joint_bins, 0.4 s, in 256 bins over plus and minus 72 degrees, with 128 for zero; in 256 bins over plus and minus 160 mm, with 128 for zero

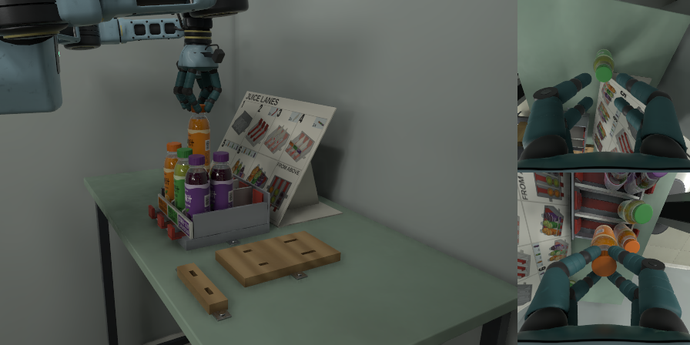R joints 97 -6 -92 72 -82 89 68, 430 118 265, -1 1 -100, -98 -18 1, 8, tips 19 -11 131, 19 13 131, -19 12 131, -19 -11 131. L joints 79 57 -74 68 -98 94 18, 546 433 225, 0 0 -100, 99 15 0, 30, tips 19 23 131, 19 -23 131, -19 -23 131, -19 23 131. Torso joints 766. Base. Camera 37 -835 397, 48 83 -27, 87 -50 1

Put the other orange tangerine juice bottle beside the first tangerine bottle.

122 129 122 131 123 121 131 0 128 128 128 128 128 128 128 128 128 128 128 128 121 127 126 126 127 119 127 66 128 127 128 128 129 128 128 129 128 128 128 128 128 128 128 128
